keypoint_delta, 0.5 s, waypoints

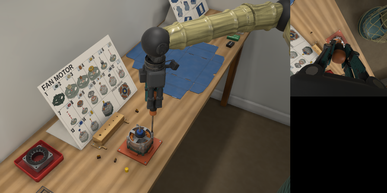R 32 675 718, -1 100 0, 16 0 -99, 27. Camera 921, 0 68 74, 100 0 0

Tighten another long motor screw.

R500502501524501466478501532
